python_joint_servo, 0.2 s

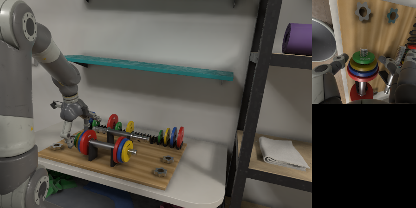R joints -20 -6 4 125 -21 53 10, 469 152 115, 28 2 -96, 96 6 28, 88, tips 0 -58 176, 30 121 161, 0 54 178, -30 123 158. Torso joints 602. Base. Camera -299 -486 522, 91 34 -24, 37 -92 9
arm.servo_j([-0.343, -0.104, 0.068, 2.181, -0.364, 0.931, 0.170])
arm.gripper.move(0.088)
arm.move_thumb(0.000, -0.058, 0.176)
arm.move_index(0.030, 0.121, 0.161)
arm.move_middle(0.000, 0.054, 0.178)
arm.move_ring(-0.030, 0.123, 0.158)
torso.move(0.602)
base.move(0.000, 0.000, 0.000)

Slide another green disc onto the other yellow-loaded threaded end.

arm.servo_j([-0.352, -0.080, 0.094, 2.101, -0.407, 0.956, 0.213])
arm.move_thumb(0.000, -0.057, 0.176)
arm.move_index(0.030, 0.126, 0.156)
arm.move_ring(-0.030, 0.125, 0.157)
